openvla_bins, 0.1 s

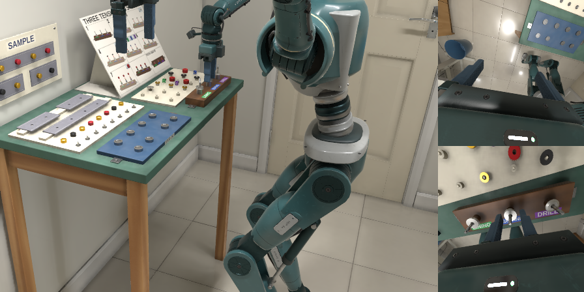R -33 -240 1671, -5 89 45, 35 -41 84, 36. L -168 -216 978, -5 89 45, 32 -42 85, 110. Base. Camera 1466, 5 -89 -45

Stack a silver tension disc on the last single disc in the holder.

129 124 126 128 128 128 84 128 128 128 128 128 128 255 128 128 128
